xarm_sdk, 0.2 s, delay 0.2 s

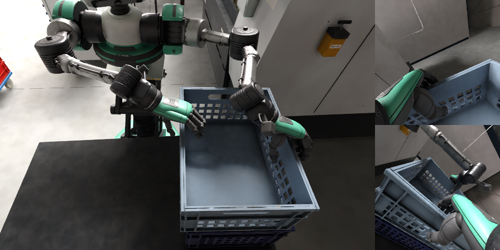R 537 265 1053, 13 22 -97, -4 98 22, 61, tips 15 8 124, 21 84 125, 4 84 125, -13 83 122, -27 84 110. L 614 551 1048, 29 21 -93, 7 -98 -20, 59, tips 15 -10 124, 20 -84 125, 6 -84 125, -13 -83 122, -28 -87 109. Camera 934 262 1553, -64 1 -77, -2 100 3
right.set_servo_cartesian([536.7, 265.4, 1053.1, 167.3, 8.0, -179.3])
right.set_gripper_position(537)
right.move_thumb(15.1, 7.9, 124.3)
right.move_index(21.3, 83.6, 125.4)
right.move_middle(3.8, 83.6, 125.5)
right.move_ring(-12.9, 83.3, 122.0)
right.move_little(-27.2, 84.4, 109.7)
left.set_servo_cartesian([613.6, 551.1, 1048.4, -168.1, -17.4, 0.7])
left.set_gripper_position(522)
left.move_thumb(14.9, -9.7, 124.3)
left.move_index(20.4, -83.8, 125.4)
left.move_middle(5.5, -83.6, 125.3)
left.move_ring(-13.0, -83.4, 121.5)
left.move_little(-27.5, -86.7, 108.9)

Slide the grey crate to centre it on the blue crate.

right.set_servo_cartesian([537.6, 261.3, 1057.2, 167.3, 7.9, -179.3])
right.set_gripper_position(530)
right.move_thumb(15.2, 9.4, 124.5)
right.move_index(21.1, 83.8, 125.9)
right.move_middle(3.7, 84.1, 125.5)
right.move_ring(-12.6, 84.8, 121.2)
right.move_little(-27.3, 87.1, 108.9)
left.set_servo_cartesian([613.9, 556.0, 1052.5, -168.1, -17.4, 0.7])
left.set_gripper_position(530)
left.move_thumb(15.5, -9.4, 124.7)
left.move_index(20.7, -84.5, 125.3)
left.move_middle(3.8, -84.0, 125.6)
left.move_ring(-12.9, -84.7, 121.5)
left.move_little(-27.3, -87.0, 108.8)
